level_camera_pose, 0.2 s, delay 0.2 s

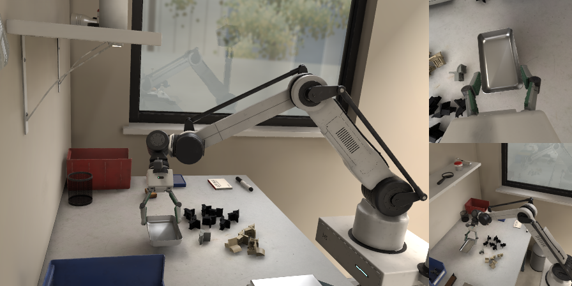R -114 526 1044, 16 77 -62, -97 -1 -26, 88. Camera 583, 2 25 97, 100 -8 0
R471632511516577438403499474088

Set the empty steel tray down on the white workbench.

R474640508516577438403500474079
